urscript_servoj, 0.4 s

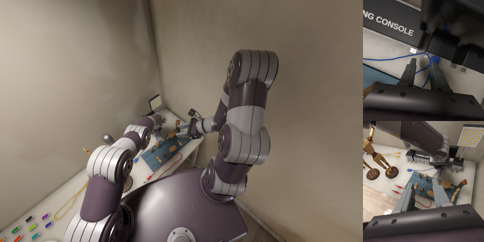R joints 26 14 26 138 97 51 2, 349 -142 317, 44 64 -63, 82 -57 0, 41. L joints -29 66 45 24 148 -40 92, 558 -4 70, 30 23 -93, 62 -78 1, 34. Torso joints 811. Base. Camera 10 -26 916, 54 -19 -82, -34 -94 0
servoj([0.4624, 0.2360, 0.4599, 2.4105, 1.6909, 0.8851, 0.0394]) # right
rq_move(145) # right
servoj([-0.5121, 1.1593, 0.7858, 0.4221, 2.5799, -0.6963, 1.6056]) # left
rq_move(163) # left
set_torso([0.811])
set_base([0.000, 0.000, 0.0000])

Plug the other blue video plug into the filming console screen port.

servoj([-0.4721, 1.0504, 0.9206, 0.4660, 2.6125, -0.7970, 2.0225]) # left
set_base([0.000, 0.000, 0.0003])
